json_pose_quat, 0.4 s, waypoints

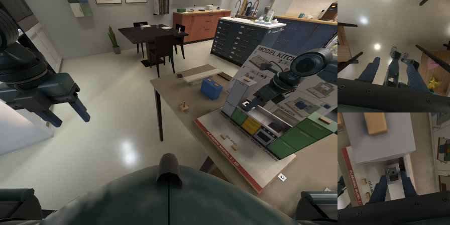R 460 -355 135, 22 13 -97, 49 -87 0, 32. L 306 267 228, 1 0 -100, 25 -97 0, 62. Base. Head 0 47. Camera 109 0 467, 68 0 -73, 0 -100 0
{"right": {"position": [0.460, -0.355, 0.135], "rotation": [0.034, -0.959, -0.253, -0.122], "gripper": 0.032}, "left": {"position": [0.306, 0.267, 0.228], "rotation": [0.001, -0.992, -0.125, -0.004], "gripper": 0.062}, "base": [0.000, 0.000, 0.000], "head": [0.001, 0.819]}

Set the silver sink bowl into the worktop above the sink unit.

{"right": {"position": [0.460, -0.355, 0.133], "rotation": [0.023, -0.964, -0.254, -0.082], "gripper": 0.000}}
